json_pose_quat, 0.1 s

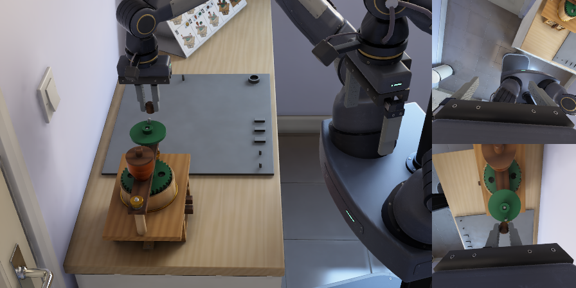R 553 -245 256, -1 0 -100, 95 -31 -1, 19. L 268 220 493, 0 0 -100, 0 -100 0, 110. Base. Camera 653 864 1070, -17 -74 -65, -97 25 -4
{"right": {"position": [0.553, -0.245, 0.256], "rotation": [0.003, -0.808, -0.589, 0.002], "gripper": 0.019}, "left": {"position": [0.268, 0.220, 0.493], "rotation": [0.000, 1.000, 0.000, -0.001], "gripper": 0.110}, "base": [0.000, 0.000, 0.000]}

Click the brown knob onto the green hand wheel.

{"right": {"position": [0.559, -0.239, 0.254], "rotation": [0.001, -0.803, -0.596, 0.000], "gripper": 0.000}}
